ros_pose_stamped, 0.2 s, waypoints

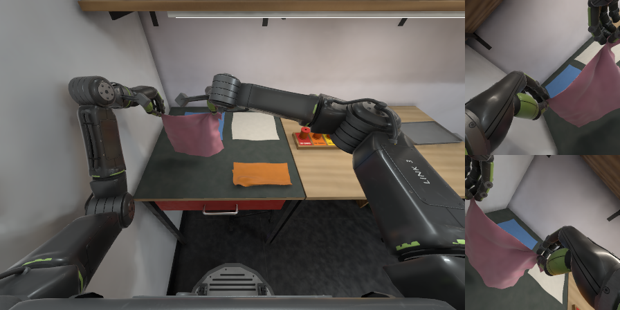R 607 68 1074, 29 6 -95, 93 23 30, 0, tips 16 44 121, 21 58 124, 4 58 124, -12 55 121, -27 57 109. L 603 265 1072, 28 -7 -96, -93 24 -29, 0, tips 16 -43 122, 21 -58 126, 4 -57 125, -12 -52 122, -27 -54 109. Base. Head 0 49. Camera 103 1 1415, 66 0 -75, 0 -100 0
right_pose: {position: {x: 0.6066, y: 0.0684, z: 1.0738}, orientation: {x: 0.609, y: 0.779, z: 0.116, w: 0.097}}
right_gripper: {position: 0.0000}
right_thumb: {thumb_x: 0.0160, thumb_y: 0.0440, thumb_z: 0.1212}
right_index: {index_x: 0.0213, index_y: 0.0580, index_z: 0.1245}
right_middle: {middle_x: 0.0041, middle_y: 0.0575, middle_z: 0.1240}
right_ring: {ring_x: -0.0124, ring_y: 0.0554, ring_z: 0.1215}
right_little: {little_x: -0.0274, little_y: 0.0566, little_z: 0.1089}
left_pose: {position: {x: 0.6029, y: 0.2645, z: 1.0724}, orientation: {x: -0.608, y: 0.781, z: -0.115, w: 0.090}}
left_gripper: {position: 0.0000}
left_thumb: {thumb_x: 0.0161, thumb_y: -0.0433, thumb_z: 0.1223}
left_index: {index_x: 0.0214, index_y: -0.0581, index_z: 0.1256}
left_middle: {middle_x: 0.0039, middle_y: -0.0567, middle_z: 0.1252}
left_ring: {ring_x: -0.0125, ring_y: -0.0522, ring_z: 0.1217}
left_little: {little_x: -0.0274, little_y: -0.0539, little_z: 0.1092}
base: {forward: 0.0000, left: 0.0000, turn_left: 0.000}
head: {pan: -0.001, tilt: 0.850}

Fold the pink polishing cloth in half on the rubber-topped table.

right_gripper: {position: 0.0003}
right_thumb: {thumb_x: 0.0160, thumb_y: 0.0488, thumb_z: 0.1194}
right_index: {index_x: 0.0209, index_y: 0.0526, index_z: 0.1226}
right_middle: {middle_x: 0.0042, middle_y: 0.0572, middle_z: 0.1241}
right_ring: {ring_x: -0.0124, ring_y: 0.0560, ring_z: 0.1215}
left_pose: {position: {x: 0.6030, y: 0.2645, z: 1.0725}, orientation: {x: -0.608, y: 0.781, z: -0.115, w: 0.090}}
left_thumb: {thumb_x: 0.0161, thumb_y: -0.0510, thumb_z: 0.1193}
left_index: {index_x: 0.0209, index_y: -0.0507, index_z: 0.1231}
left_middle: {middle_x: 0.0043, middle_y: -0.0538, middle_z: 0.1233}
left_ring: {ring_x: -0.0125, ring_y: -0.0522, ring_z: 0.1218}
left_little: {little_x: -0.0273, little_y: -0.0538, little_z: 0.1092}
base: {forward: -0.0001, left: 0.0000, turn_left: 0.000}
